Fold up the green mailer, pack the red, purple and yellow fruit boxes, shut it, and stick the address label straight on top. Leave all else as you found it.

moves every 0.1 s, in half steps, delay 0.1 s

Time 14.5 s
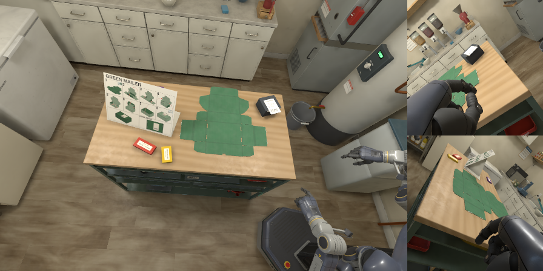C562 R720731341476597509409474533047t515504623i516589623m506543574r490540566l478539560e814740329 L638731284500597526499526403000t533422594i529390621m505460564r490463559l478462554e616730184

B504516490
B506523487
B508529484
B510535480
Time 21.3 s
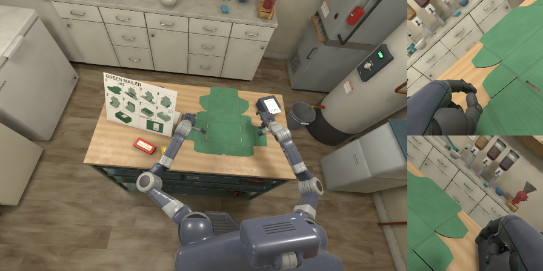C562 R610753413493592538482462591047t515504623i516589623m506543574r490540566l479539560e658737305 L503764404502599516486516402000t533422594i529390621m505460564r490463559l478462554e460730302

R497536555506506499500e457490529
R501522527504504501500
hold
hold
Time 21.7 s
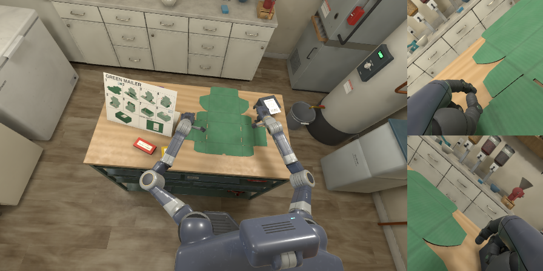C562 R609759426494591540487459590047t515504623i516589623m506543574r490540566l479539560e649735311 L503767407502599517488517402000t533422594i529390621m505460564r490463559l478462554e462731303

R501500498
hold
R499502497 L501502498
R501514498 L503516499
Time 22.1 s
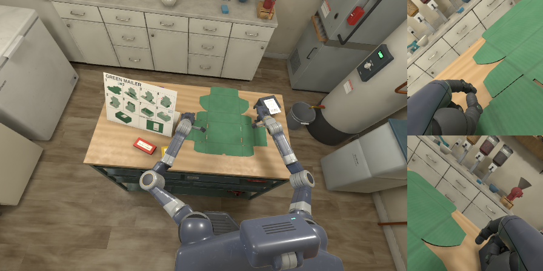C562 R609760427494591541487459590047t515504623i516589623m506543574r490540566l479539560e649735311 L503767407502599517488517402000t533422594i529390621m505460564r490463559l478462554e462731303

R503528499 L503530499
R503534499 L503534499
R501530498 L503528499
R499516497 L501516498
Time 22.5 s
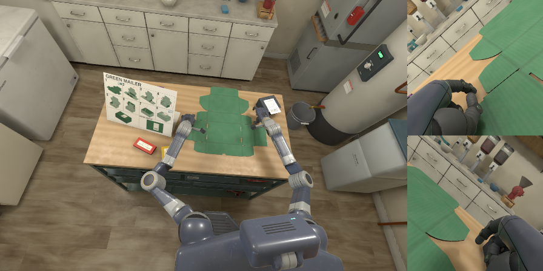C562 R609765427494591541487459590047t515504623i516589623m506543574r490540566l478539560e648737310 L503773407502599517488517402000t533422594i529390621m505460564r490463559l478462554e463734303

Rt499499500
hold
hold
Rt499497500 L501502498i499502501
